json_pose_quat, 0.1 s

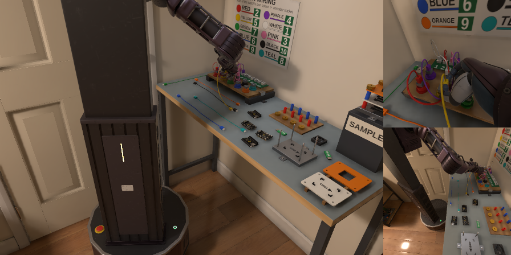R 391 -461 887, 59 31 -75, 47 -88 0, 3, tips 14 28 90, 15 49 92, 5 38 53, -9 37 47, -18 35 43. Base. Camera -1053 -221 1446, 85 -4 -53, -4 -100 1
{"arm": {"position": [0.391, -0.461, 0.887], "rotation": [0.084, -0.907, -0.229, -0.344], "gripper": 0.003, "thumb": [0.014, 0.028, 0.090], "index": [0.015, 0.049, 0.092], "middle": [0.005, 0.038, 0.053], "ring": [-0.009, 0.037, 0.047], "little": [-0.018, 0.035, 0.043]}, "base": [0.000, 0.000, 0.000]}

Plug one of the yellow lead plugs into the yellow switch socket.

{"arm": {"position": [0.399, -0.457, 0.887], "rotation": [0.082, -0.908, -0.225, -0.344], "gripper": 0.000, "thumb": [0.016, 0.037, 0.086], "index": [0.017, 0.040, 0.087], "middle": [0.005, 0.038, 0.052], "ring": [-0.009, 0.037, 0.046]}}
